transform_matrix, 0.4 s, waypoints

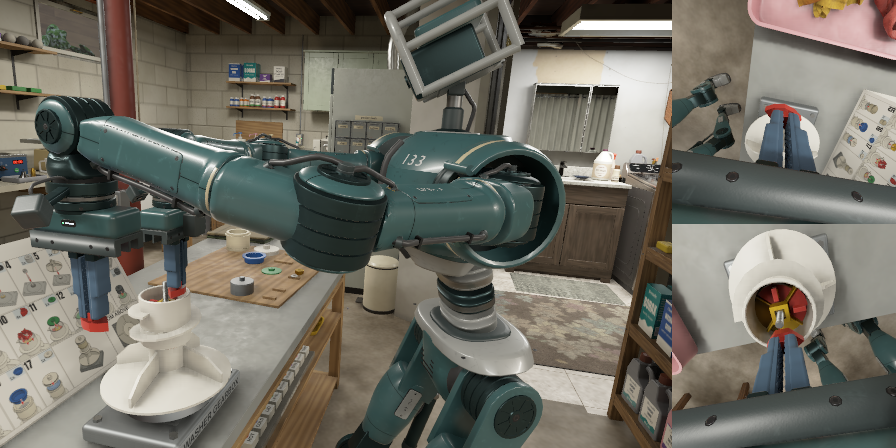R 512 61 251, 1 0 -100, -41 -91 -1, 5. L 576 240 283, -1 0 -100, 91 -42 -1, 5. Base. Camera 397 760 507, -20 -95 -22, -98 19 5
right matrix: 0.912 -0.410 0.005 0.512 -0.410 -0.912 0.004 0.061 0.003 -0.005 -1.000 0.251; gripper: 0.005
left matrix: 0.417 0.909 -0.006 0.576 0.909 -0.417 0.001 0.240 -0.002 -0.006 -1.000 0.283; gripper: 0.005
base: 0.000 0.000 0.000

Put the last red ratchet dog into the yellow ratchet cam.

right matrix: 0.912 -0.410 0.006 0.511 -0.410 -0.912 0.004 0.062 0.004 -0.006 -1.000 0.230; gripper: 0.000
left matrix: 0.417 0.909 -0.006 0.576 0.909 -0.417 0.001 0.239 -0.001 -0.006 -1.000 0.283; gripper: 0.000
